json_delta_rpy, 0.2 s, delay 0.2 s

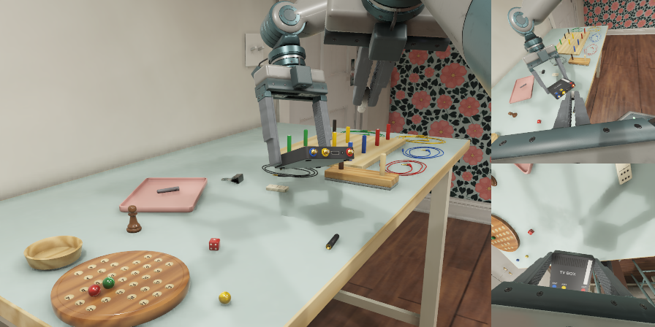R 412 -516 121, 2 45 -89, -97 -20 -13, 99. L 392 -344 250, -26 -71 -66, -91 41 -8, 8. Camera 708 190 317, -26 -93 -26, -96 27 -2

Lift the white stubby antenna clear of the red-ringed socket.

{"right": {"position": {"x": 6.1, "y": -9.5, "z": -7.6}, "rotation": {"roll": -3.8, "pitch": -1.3, "yaw": 6.4}, "grip": 0.63}, "left": {"grip": 0.00}}
